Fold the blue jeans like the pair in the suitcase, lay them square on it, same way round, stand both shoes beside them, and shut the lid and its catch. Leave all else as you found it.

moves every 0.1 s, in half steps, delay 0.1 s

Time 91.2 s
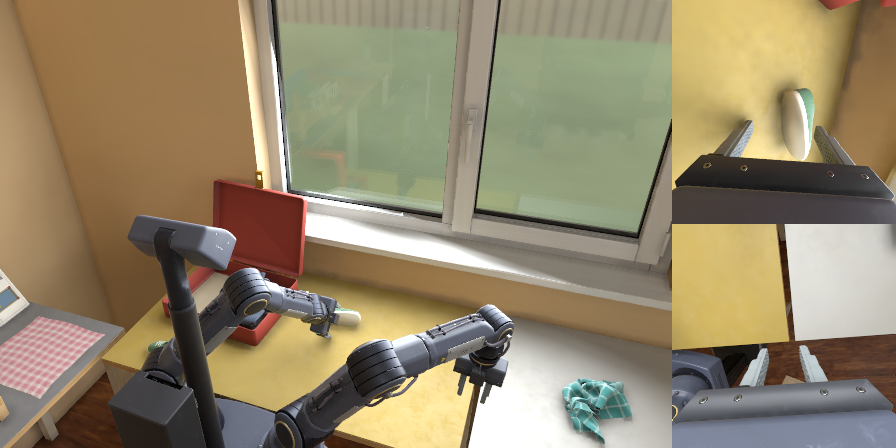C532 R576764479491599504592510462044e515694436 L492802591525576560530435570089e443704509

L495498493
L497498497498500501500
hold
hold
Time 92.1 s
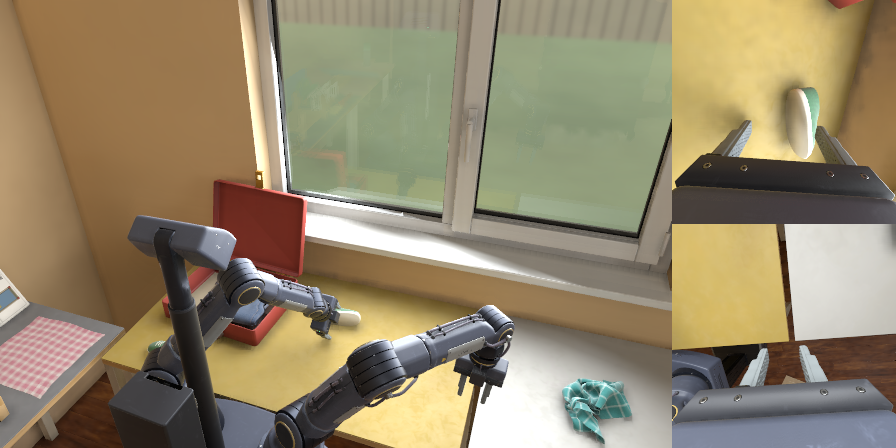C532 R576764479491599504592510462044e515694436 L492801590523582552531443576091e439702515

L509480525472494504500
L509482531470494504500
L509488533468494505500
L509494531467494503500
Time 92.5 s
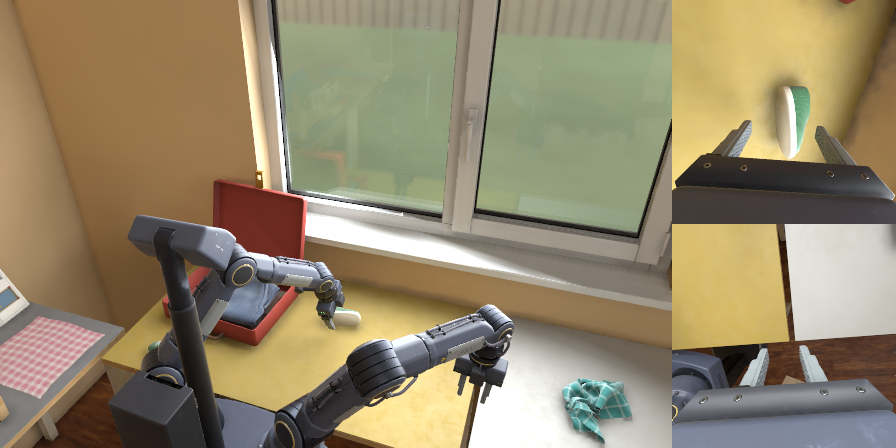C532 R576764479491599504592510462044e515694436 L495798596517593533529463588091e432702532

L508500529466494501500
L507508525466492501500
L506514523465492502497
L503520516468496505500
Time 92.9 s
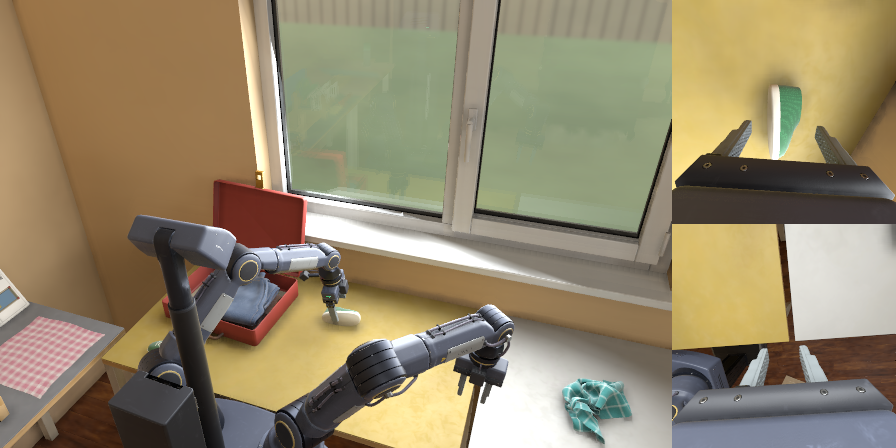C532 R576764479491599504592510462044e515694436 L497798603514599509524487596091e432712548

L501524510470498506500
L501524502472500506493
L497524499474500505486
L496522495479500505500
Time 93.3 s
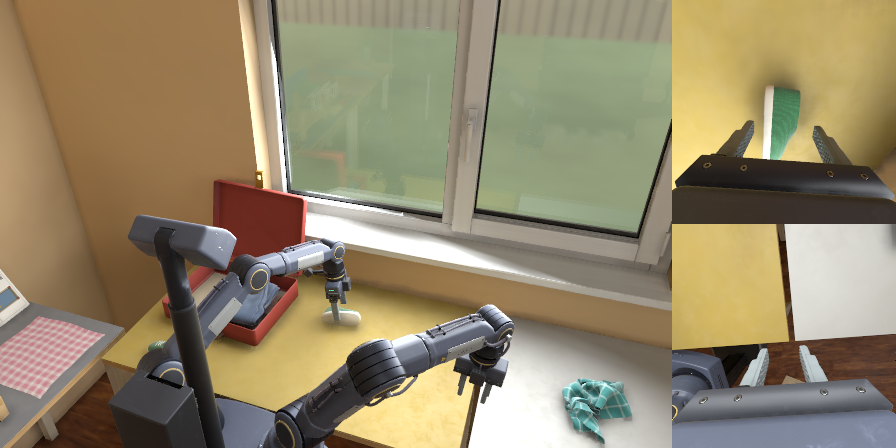C532 R576764479491599504592510462044e515694436 L498804605510599487523511597078e436728558

L495520493484500503500
L496512495492500501500
hold
hold
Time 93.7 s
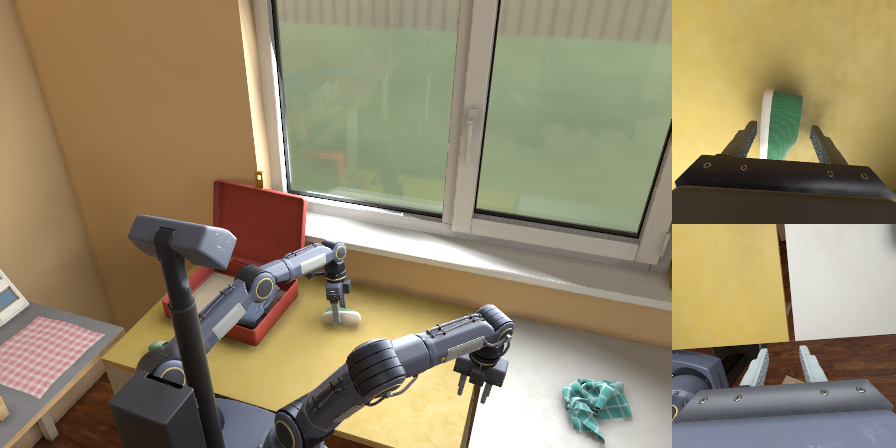C532 R576764479491599504592510462044e515694436 L497807604508597477523521595076e437739562

L499498498500500500486
hold
hold
hold
hold
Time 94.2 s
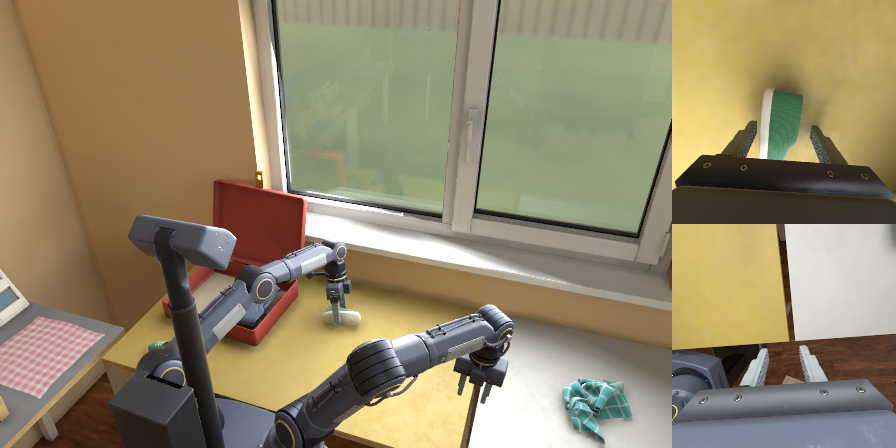C532 R576764479491599504592510462044e515694436 L498807604508597477523521595076e438740562

hold
L497498499500500500488
hold
L496500499
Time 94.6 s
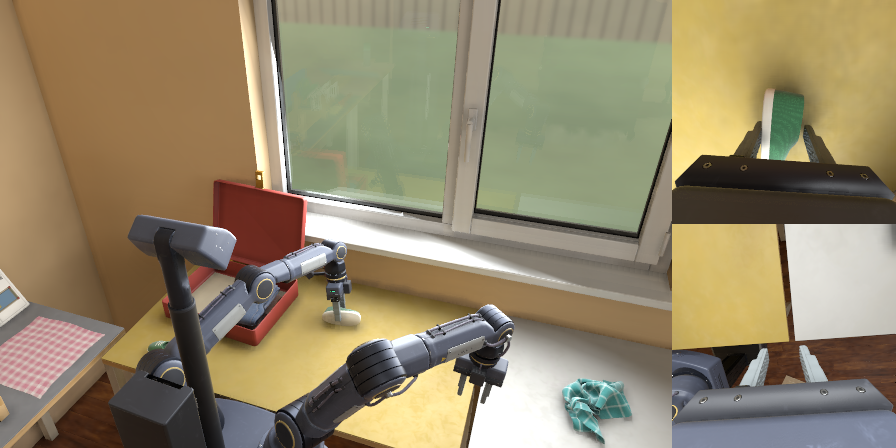C532 R576764479491599504592510462044e515694436 L498807604508597477523521595050e438740562

hold
hold
L497498499500500500460
L497498499500500500460
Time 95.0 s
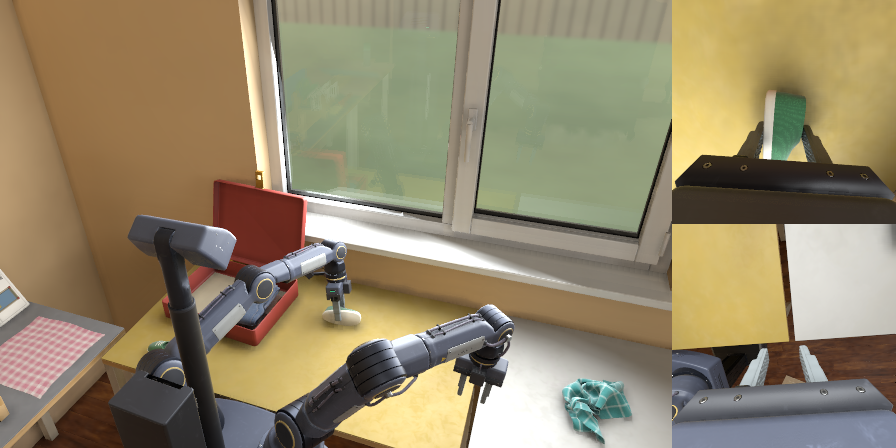C532 R576764479491599504592510462044e515694436 L497807604508597477522521595050e438740562

L497498499500500500490
L497498499502500499490
L497498499502500499490
hold
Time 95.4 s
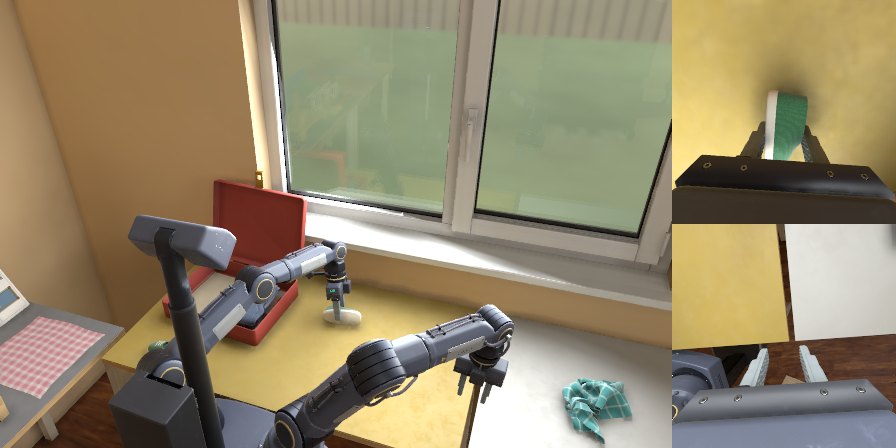C532 R576764479491599504592510462044e515694436 L497807604508597477522521595045e438740562

hold
hold
hold
L499496496509502497500
L497492492521504495500
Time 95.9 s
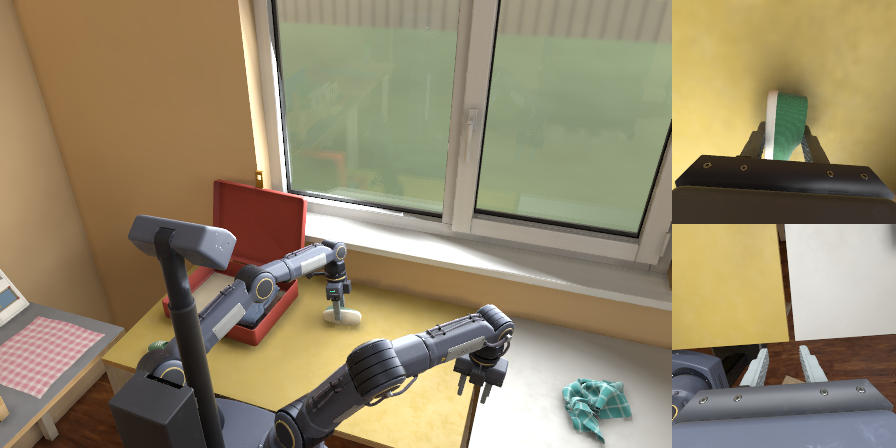C532 R576764479491599504592510462044e515694436 L497807604508597478523520595045e438739562

L497490491527504493500
L495488491527504493500
L495488491525504493500
L497490491525504493500
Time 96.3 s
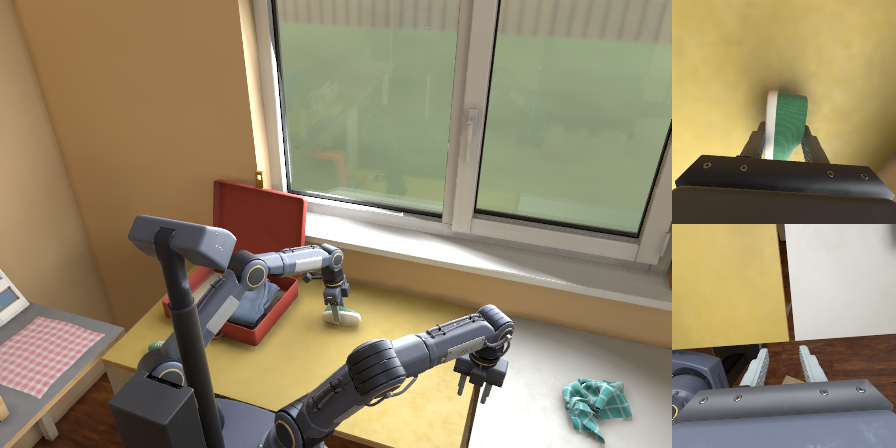C532 R576764479491599504592510462044e515694436 L497806602512599497526499597045e434723556

L494492489525504491500
L494492489526504491500
L494492489526502491500
L496492489527504493500
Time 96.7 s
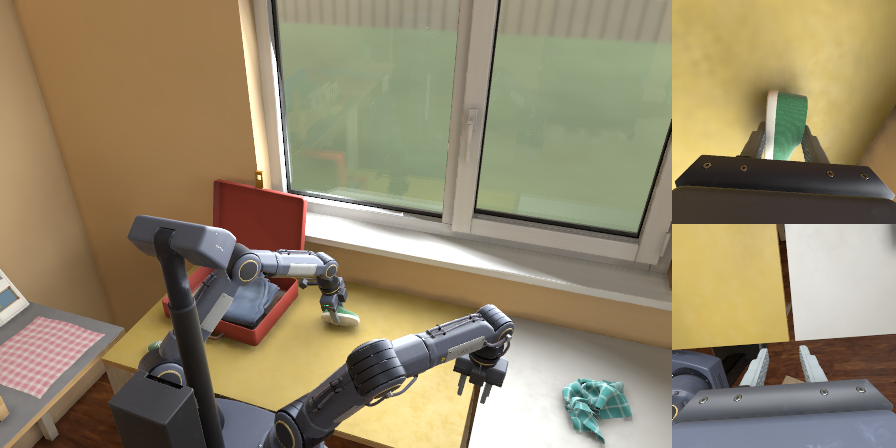C532 R576764479491599504592510462044e515694436 L496804600519597516528479594045e432712548

L495494491525504493500
L495494491525502491500
L494496489525502491500
L496494489526504491500
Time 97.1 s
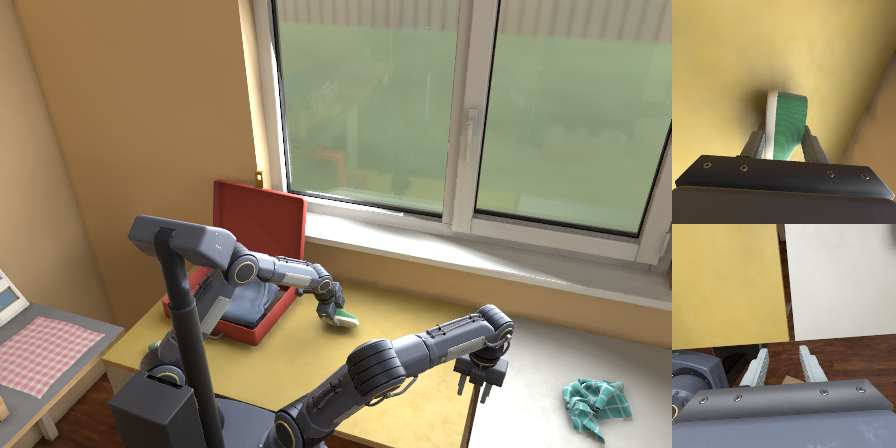C532 R576764479491599504592510462044e515694436 L496804598525591534528460587045e432705538

L496496489526504491500
L493496487526504491500
L494498489525504491500
L494498489525504491500
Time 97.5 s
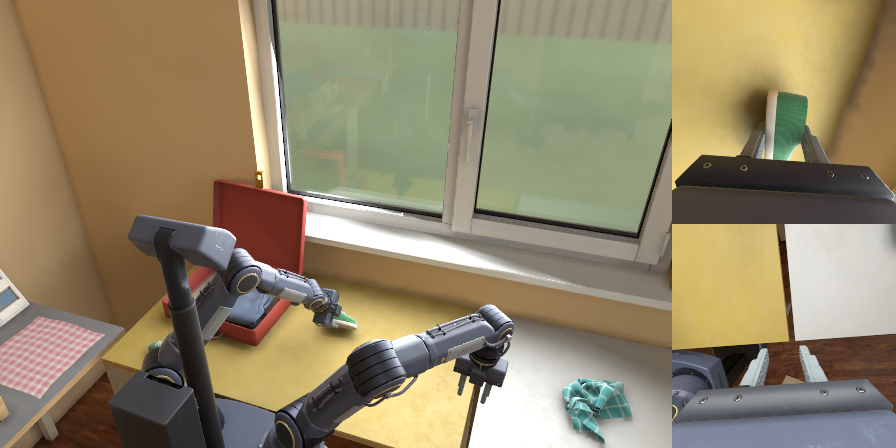C532 R576764479491599504592510462044e515694436 L495803596532581550528442576045e436702526

L494500489525504491500
L494500489526502491500
L494502489526502489500
L494502489526504489500
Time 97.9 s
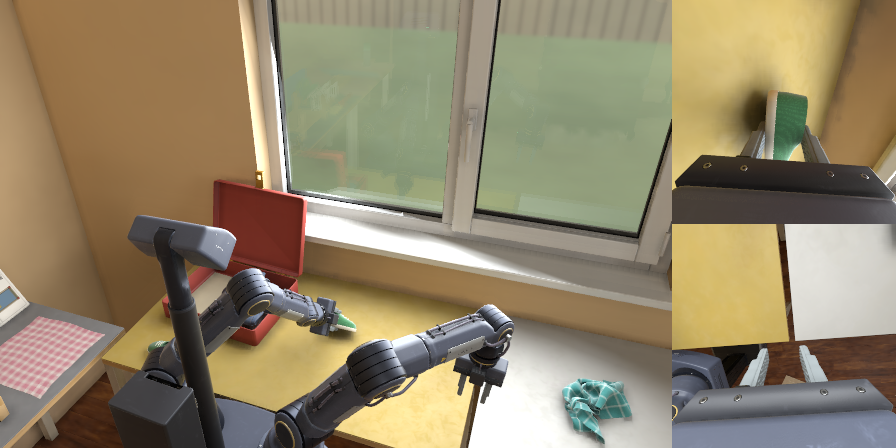C532 R576764479491600504592510462044e515694436 L494803594539568563525427563045e445706511

L492502490524504490500e547566418
L492502490524504490500e544572421
L495500493517502494500e526548453
L497500499e511520483
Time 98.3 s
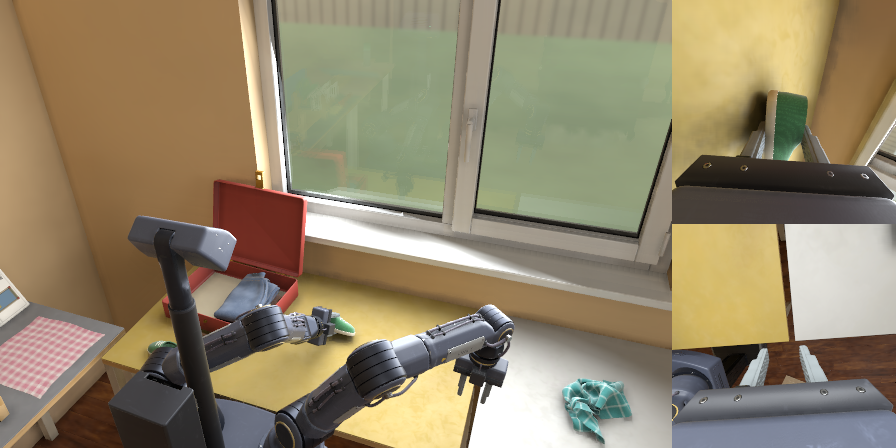C532 R576764479491599504592510462044e515694436 L493804592545553572521415549045e455719494

Le503506497
L497500499
hold
hold
L497500499
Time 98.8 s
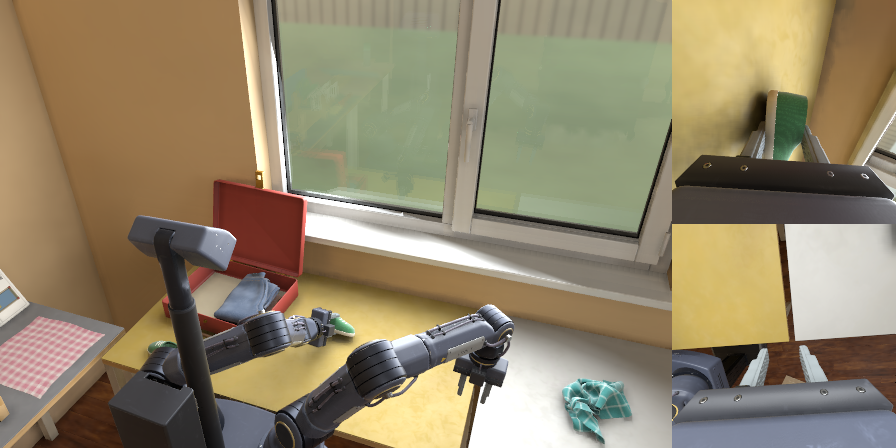C532 R576764479491599504592510462044e515694436 L493804592545552573521415548045e456722492

L497502499
hold
hold
L497502499498500501510
L497502499498500501505
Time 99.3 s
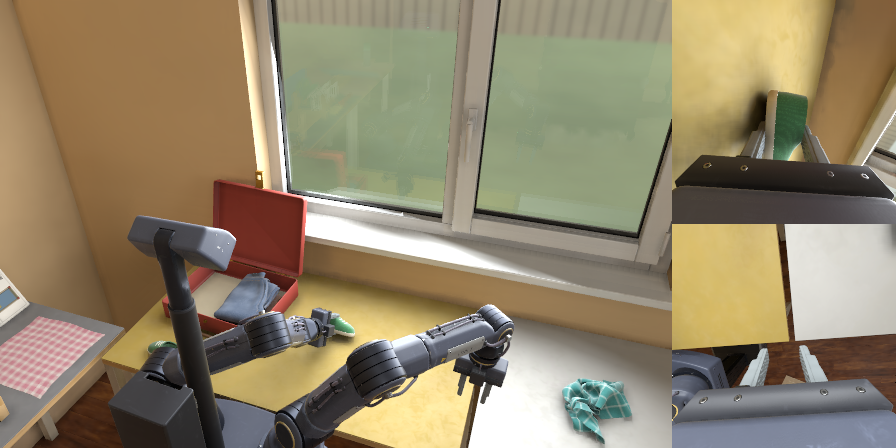C532 R576764479491599504592510462044e515694436 L493804592545551573521414547045e457722491

hold
hold
L497508497
hold
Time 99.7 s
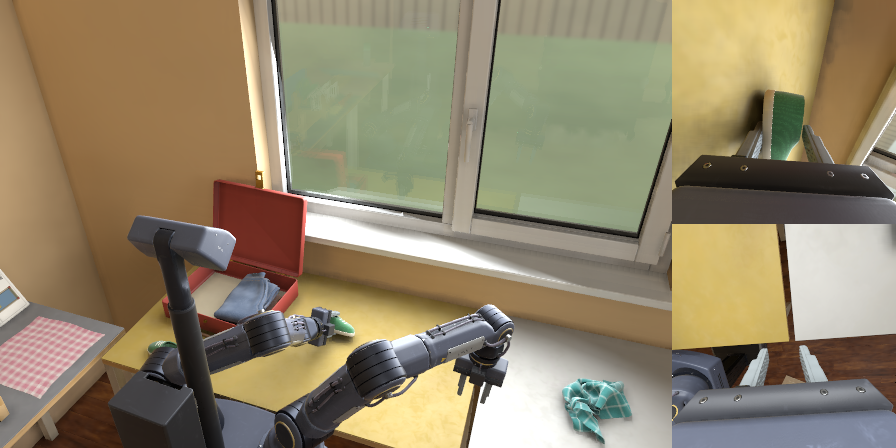C532 R576764479491599504592510462044e515694436 L493804592545551573521414548049e456722492

hold
hold
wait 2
L497502497
L496498495498500501505
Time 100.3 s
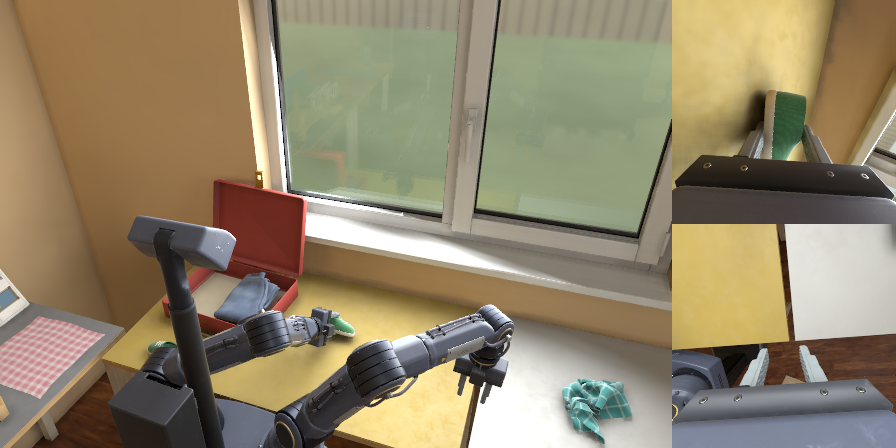C532 R576764479491599504592510462044e515694436 L493804592545551573521415548050e456722492

L495498491
L493496487500500500508
L491498486498500501500
L490500484496500501505
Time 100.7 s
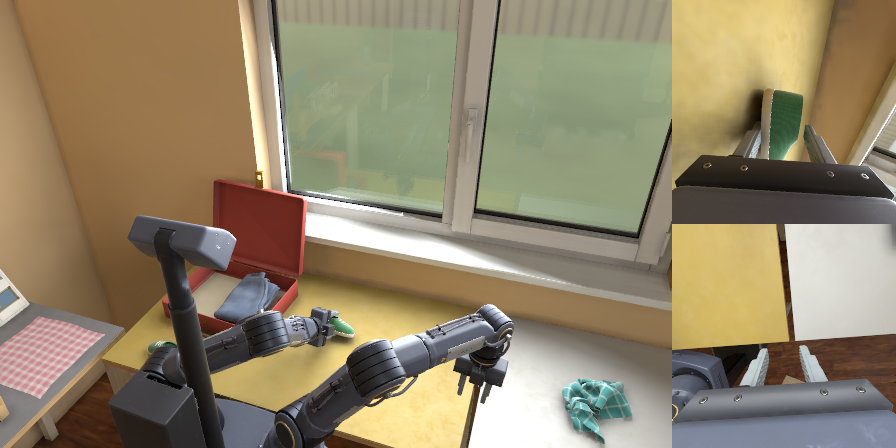C532 R576764479491599504592510462044e515694436 L493803590545551573521414547058e456721491

L490498482
L488500479496500501505
L488498479494500502500
L490500478492500503507
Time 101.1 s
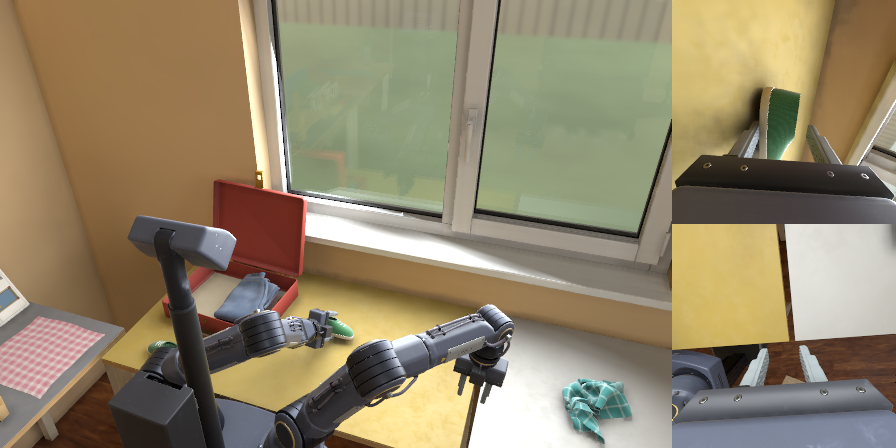C532 R576764479491599504592510462044e515694436 L492802587545552572521415549066e454719489

L491498480491500503500
L488500479489500506509
L490498482489498506500
L490500484487498505511
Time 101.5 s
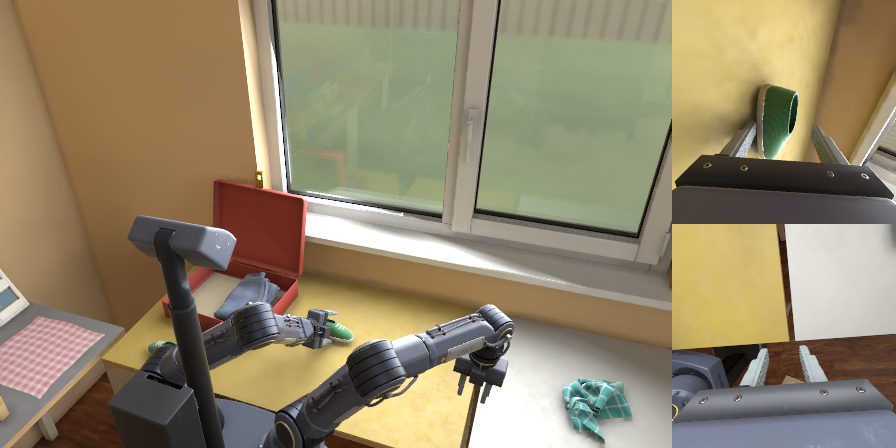C532 R576764479491599504592510462044e515694436 L490801584544557569523418553079e450714489

L494496489481500507500
L494500494478500510500
L497496499476500510500
L499492504475500509500
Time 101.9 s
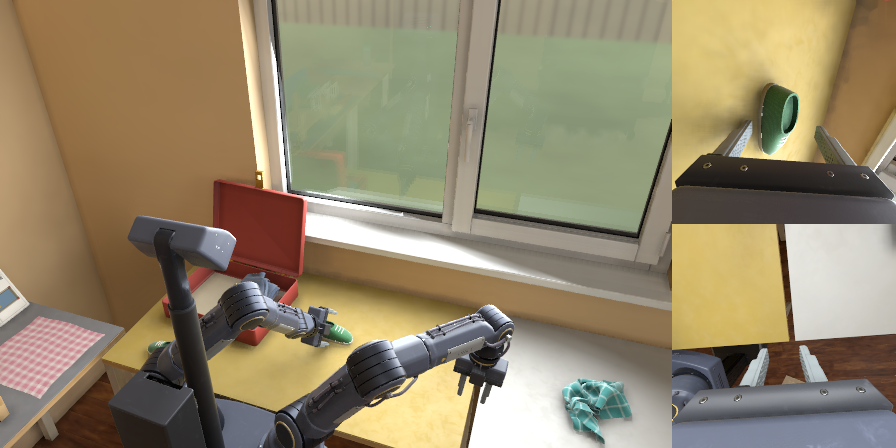C532 R576764479491599504592510462044e515694436 L489801582540568561527427563090e444705497

L499492504485500505500
hold
hold
hold
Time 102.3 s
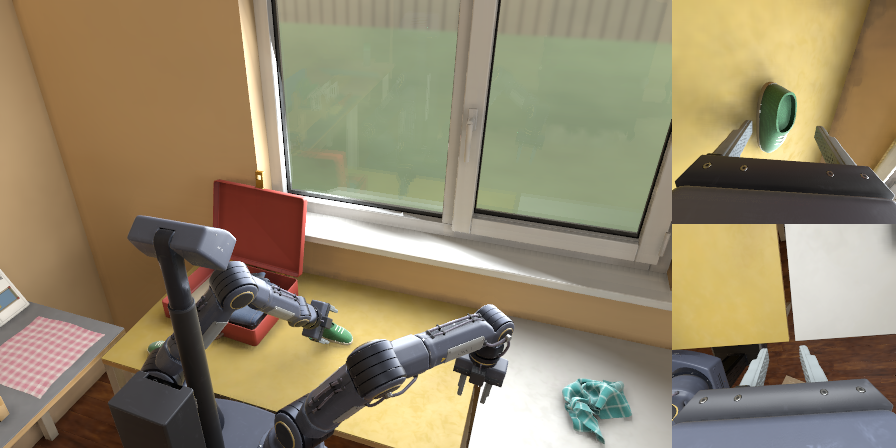C532 R576764479491599504592510462044e515694436 L490800583538575555530434569090e437699507

L499500503487498507500
L501500504477496514500
L503498503474496516500e465490576
L504500501474496516500
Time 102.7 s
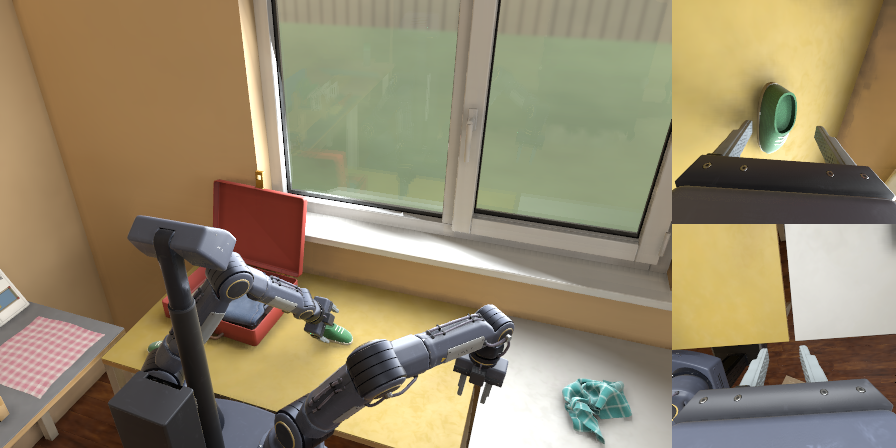C532 R576764479491599504592510462044e515694436 L490800584531583547532444576090e433697515

L503500501474496516500
L502504499472496516500
L501508502472496516500
L500512500472496516500
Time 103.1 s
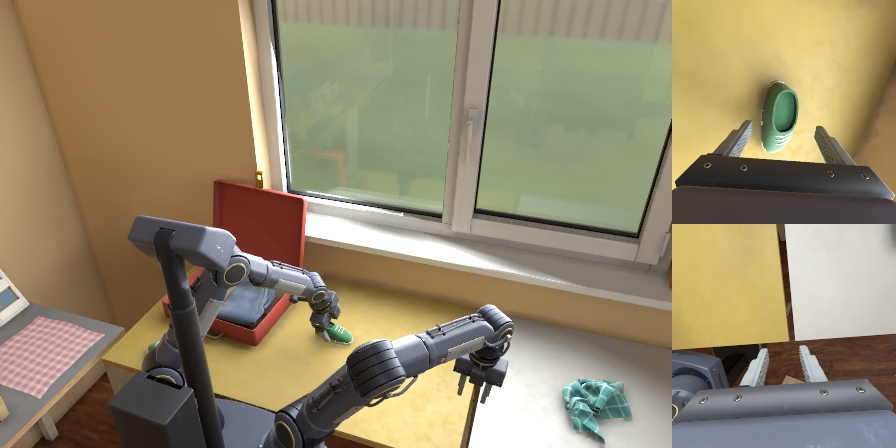C532 R576764479491599504592510462044e515694436 L491801584519594529536466587090e429698529

L501516497474496516500
L501518497472496516500
L499522498472496518500
L499524498476498515488
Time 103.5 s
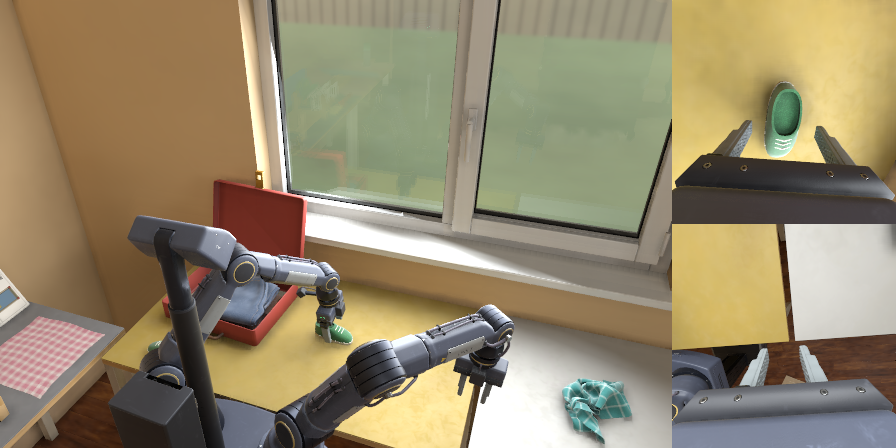C532 R576764479491599504592510462044e515694436 L492805584506599509536489593090e432705538

L499524496484498510500
L497520499495498504478
L497514499
L498510501501500497484
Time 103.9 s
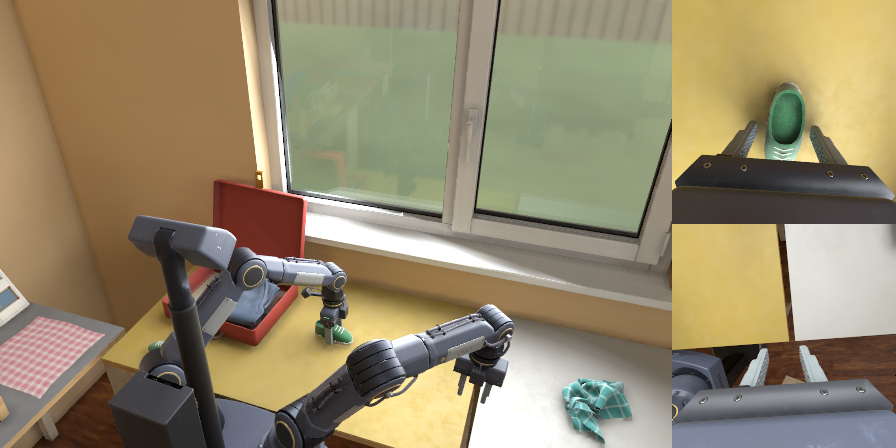C532 R576764479491599504592510462044e515694436 L492810584499600500535500594069e436713544

L497508499
L497504499500500500500
hold
L498500501
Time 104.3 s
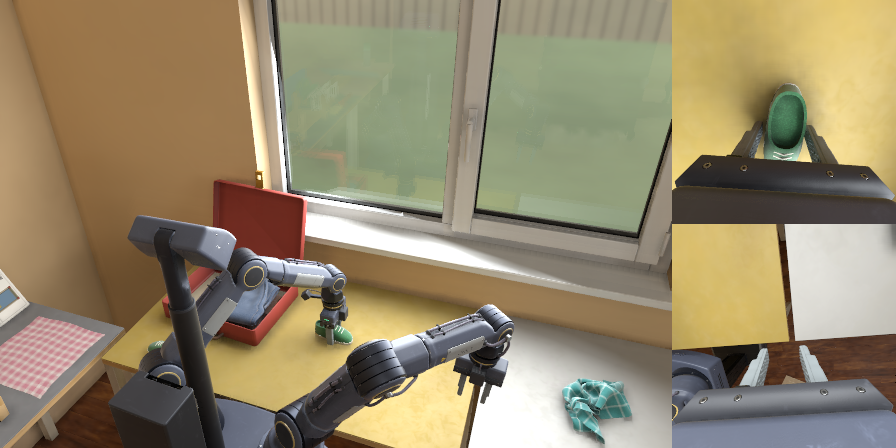C532 R576764479491599504592510462044e515694436 L492811584500600500535500594060e437714544

L498500501500500500492
hold
hold
L497498499502500499490
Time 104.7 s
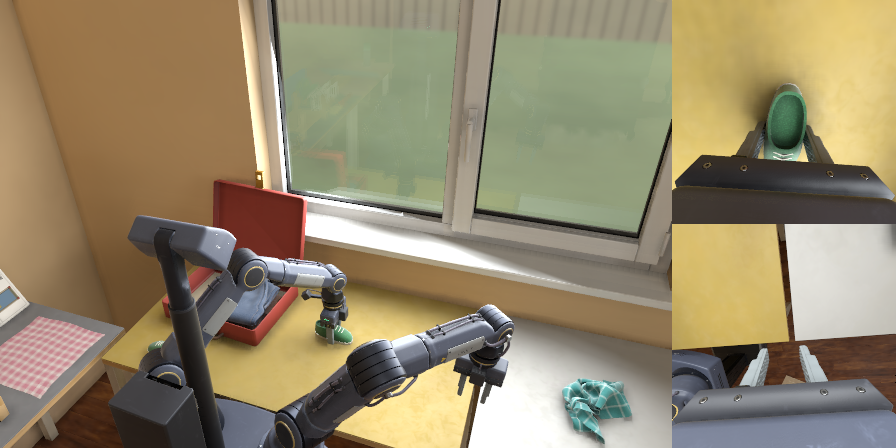C532 R576764479491599504592510462044e515694436 L492812584500600500535500594052e437714544

L497498499502500499490
L497498499500500500490
hold
hold
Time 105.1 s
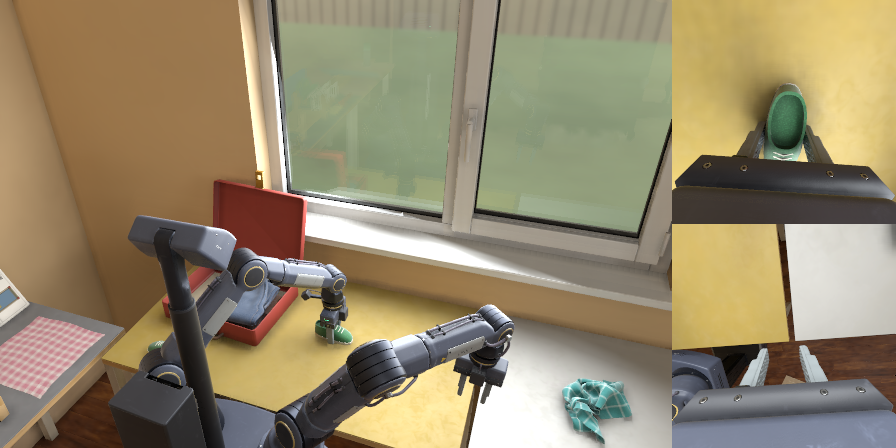C532 R576764479491599504592510462044e515694436 L492811584500600500535500594051e437714544

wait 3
L497496499
L497492499
L498488501
L500488500
L499488498
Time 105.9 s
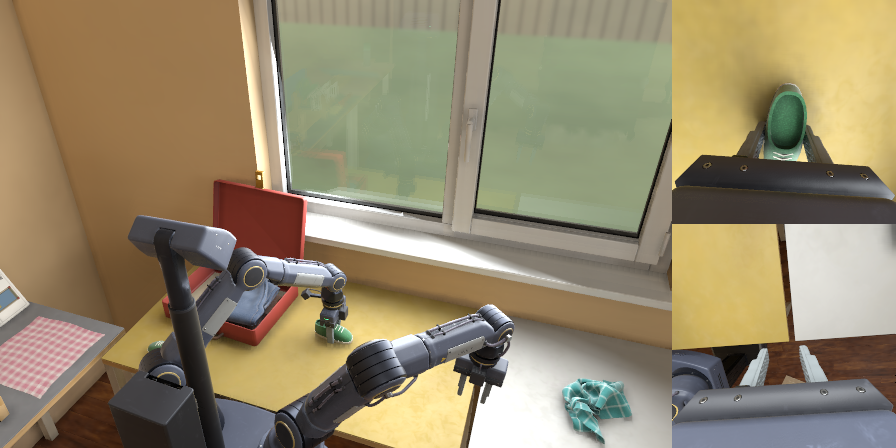C532 R576764479491599504592510462044e515694436 L492810584500600500535500594051e436713544

L497488499
hold
hold
hold
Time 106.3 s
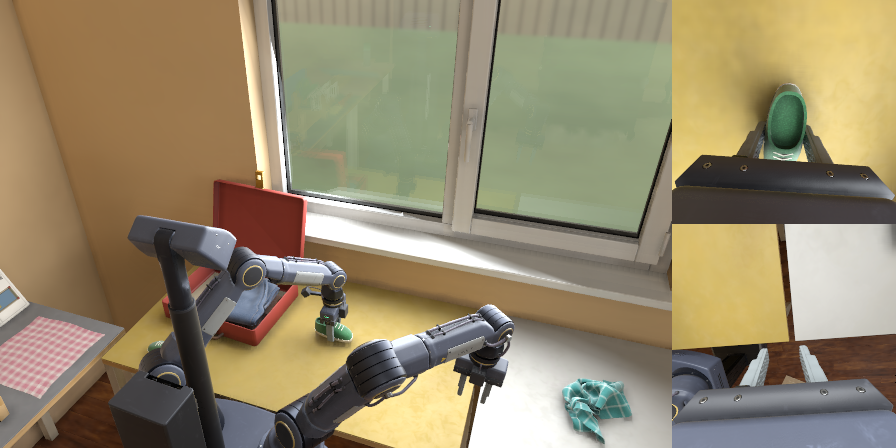C532 R576764479491599504592510462044e515694436 L492809584500600500535500594051e436712543

L497486499
L496476499
L494468502
L492468503500502500500
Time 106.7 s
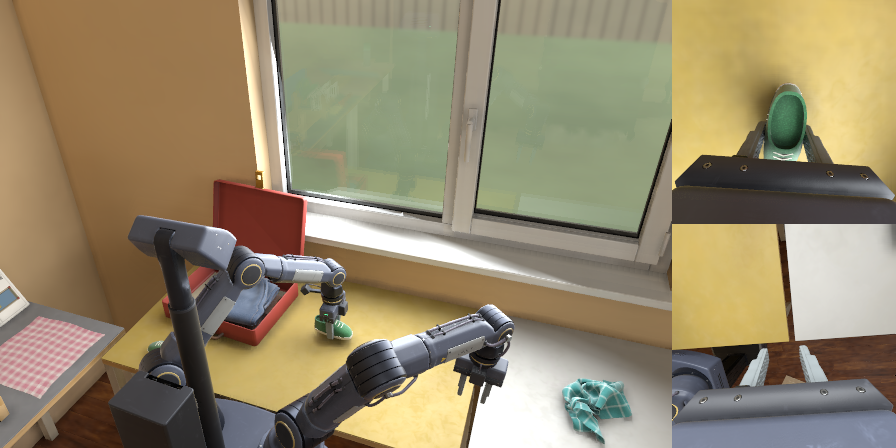C532 R576764479491599504592510462044e515694436 L492805584500600500535500594051e435711543

L491466503
L489464504
L483464506
L480464509
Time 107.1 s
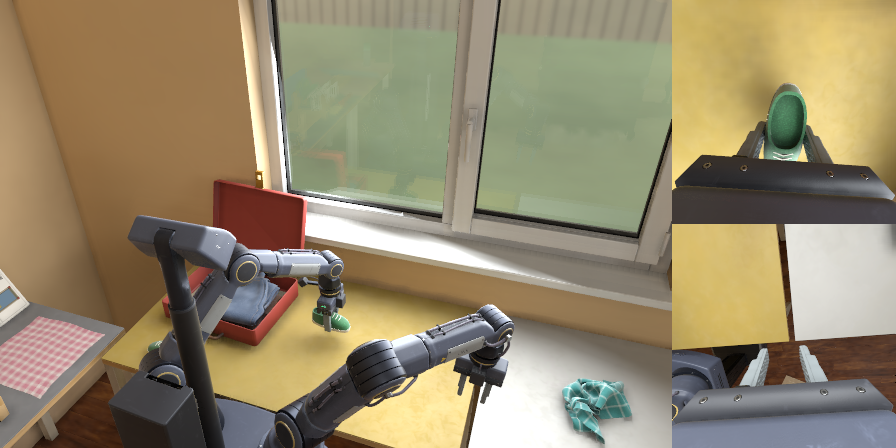C532 R576764479491599504592510462044e515694436 L490798585500600500535500594051e433708542

L473468514
L468468518500502500500
L462468520e468484511
L457470522
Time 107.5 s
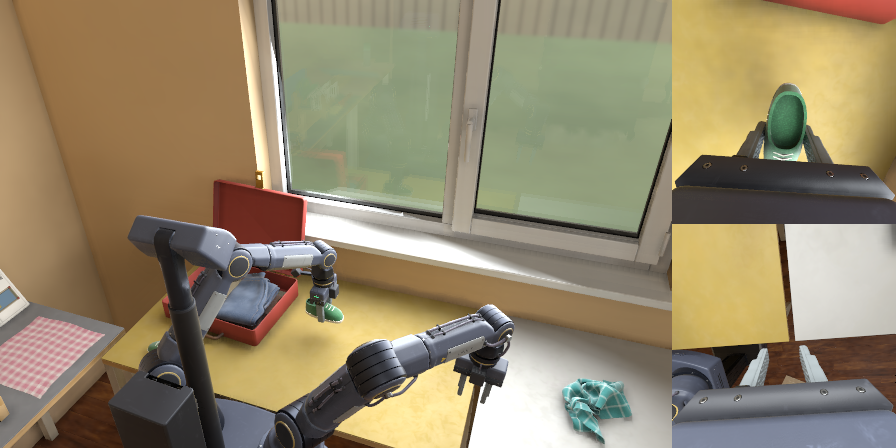C532 R576764479491599504592510462044e515694436 L484791588500600500536500593051e428705542

L454476525
L452478527500502500500
L449480529
L448484527
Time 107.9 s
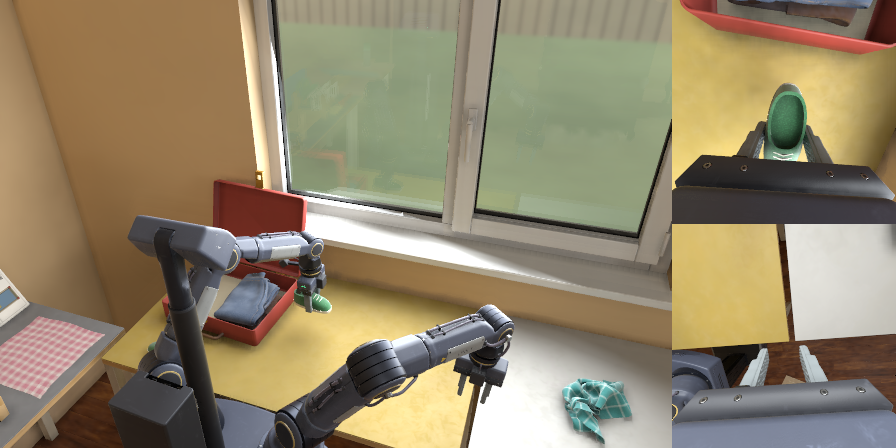C532 R576764479491599504592510462044e515694436 L475786594500600500537500593051e420701544

L445486530
L447488529500502500500
L444492528
L443492531
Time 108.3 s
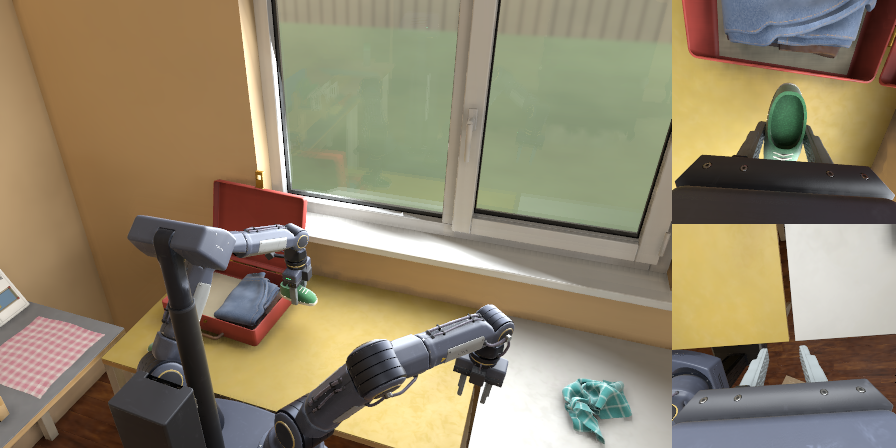C532 R576764479491599504592510462044e515694436 L463784600500600500538500592051e413699546

L443494531
L441494531500502500500
L441496531
L442496533
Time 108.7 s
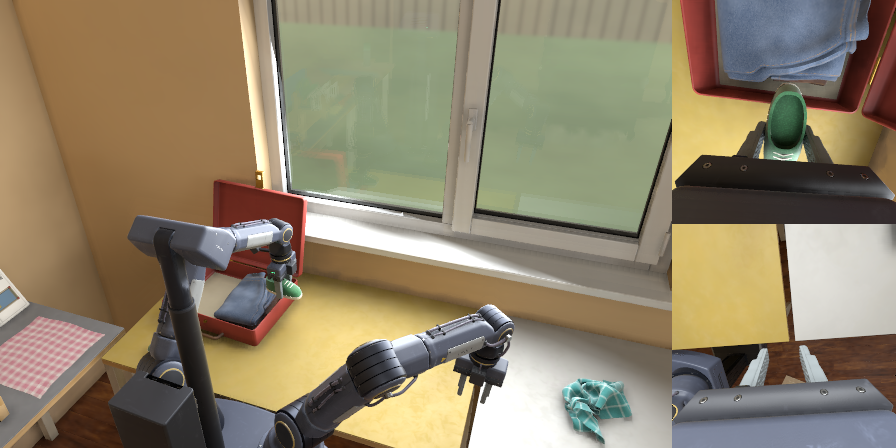C532 R576764479491599504592510462044e515694436 L451783607500600500539500592051e407698548

L440496534
L441496531500502500500
L441496531
L439496532
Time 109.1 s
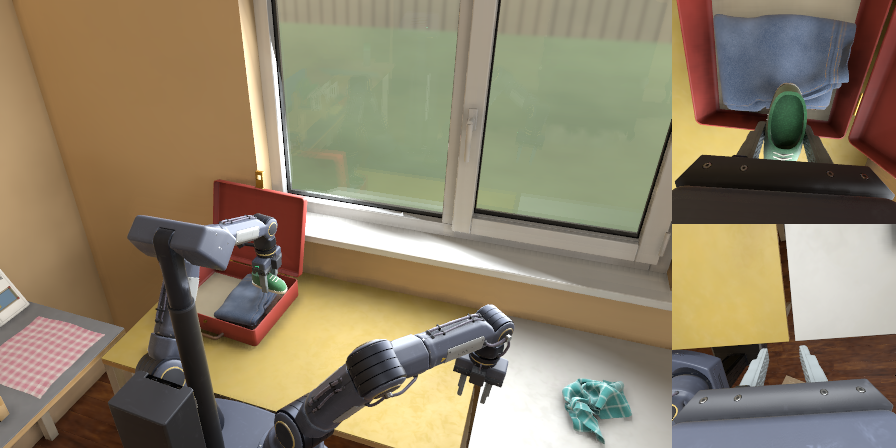C532 R576764479491599504592510462044e515694436 L438782615500600500540500592051e401698551

L439496532
L442496533500502500500
L442496533
L441494531
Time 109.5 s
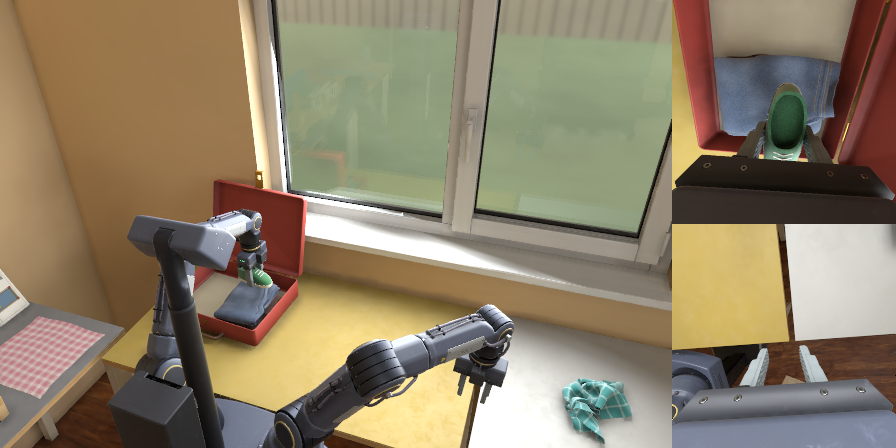C532 R576764479491599504592510462044e515694436 L425782622500600500541500591051e396699554

L443494531
L443496531503502501500
L445498530
L447498531500502500500
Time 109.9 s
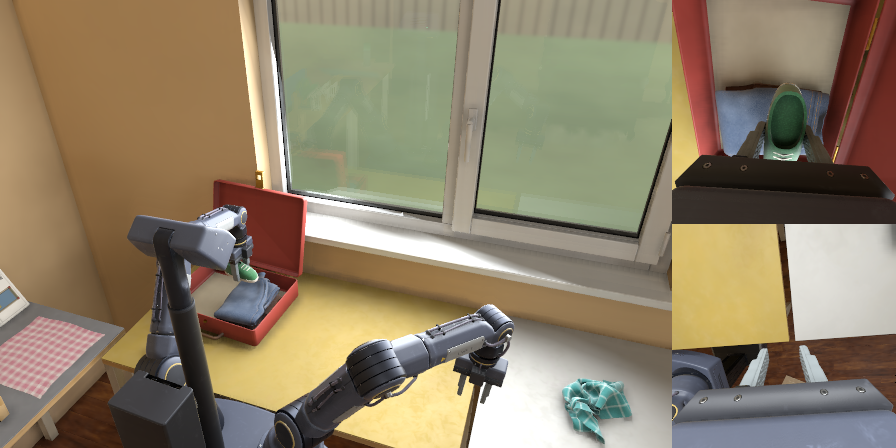C532 R576764479491599504592510462044e515694436 L413781629500600500542500591051e391700557

L445504532
L449508529
L449510529
L450510528
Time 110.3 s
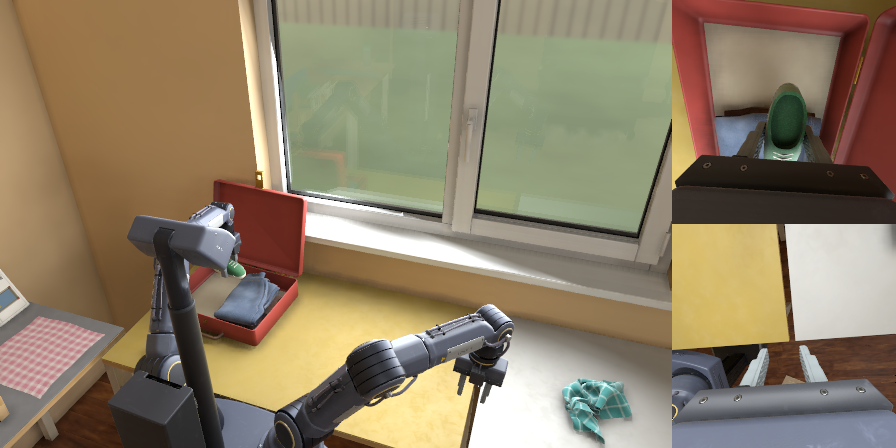C532 R576764479491599504592510462044e515694436 L402782636500600500542500591051e388704561

L454516527
L458520525
L462524524
L466528518
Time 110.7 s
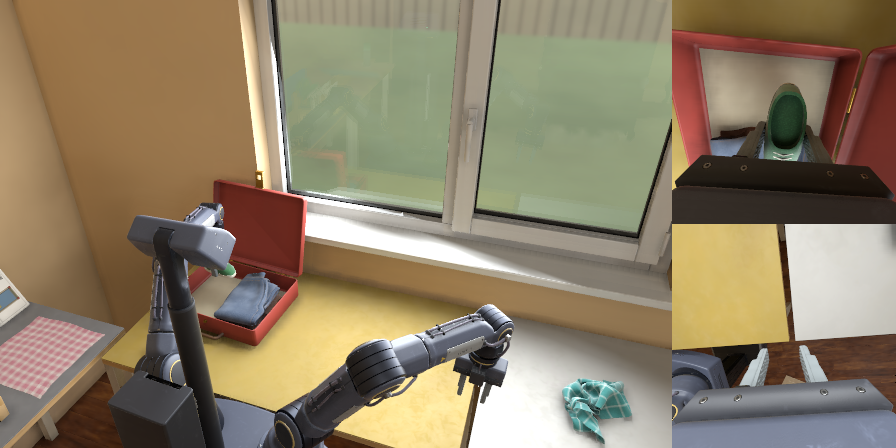C532 R576764479491599504592510462044e515694436 L392786642500600500542500591051e385709566

L475530513
L484532510
L489534506
L492534503
